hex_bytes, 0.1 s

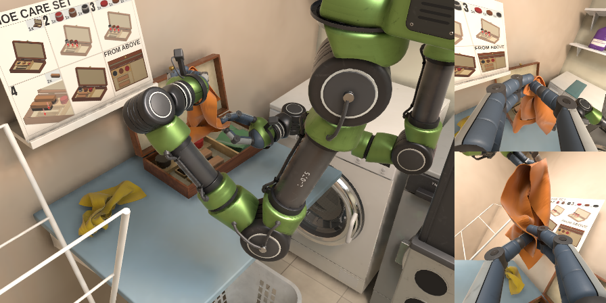R -14 633 999, -90 -39 -21, 3 -52 85, 0, tips 0 -3 145, 12 3 147, -12 5 146. L -95 450 926, -8 19 98, 99 -8 9, 0, tips 0 6 146, 12 -3 146, -12 -6 148. Base. Camera 1815, 0 59 81, 100 1 0

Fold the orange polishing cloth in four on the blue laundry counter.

7EE86E7B6819765768FFF8008008008008008008008008007DC80E814800800800FFF800800800800800800800800800800800800
